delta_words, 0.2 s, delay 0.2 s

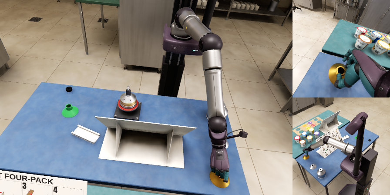R 417 838 418, 36 93 -9, -23 0 -97, 29, tips 17 16 107, 16 77 108, 6 44 74, -10 40 66, -21 39 59. Base. Camera 893, 5 68 73, 100 -7 0

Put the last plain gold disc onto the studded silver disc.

R left 4 down 27 away 1 close 1t500501500m500500500l500500500
